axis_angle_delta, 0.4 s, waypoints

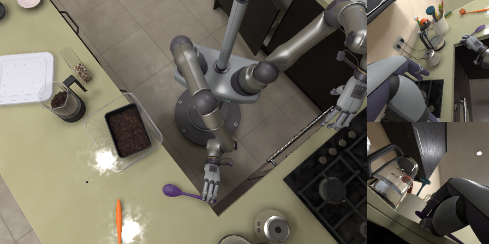R 658 130 13, 95 10 -30, 30 3 95, 2, tips 16 41 137, 23 60 138, 5 61 137, -13 60 133. L 235 413 333, 0 0 -100, -100 0 0, 106, tips 17 12 136, 28 -115 137, 6 -116 138, -18 -116 134. Camera 676 12 1228, -25 -8 -96, -31 95 0

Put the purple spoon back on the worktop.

right position: 0.0 0.0 -0.5; rotation: 0.66 0.74 0.12 0.2; gripper: 0.0; thumb: 0.2 2.1 -0.8; index: -0.1 -1.4 -0.6; middle: 0.0 -0.5 -0.2; ring: 0.0 -0.3 -0.1
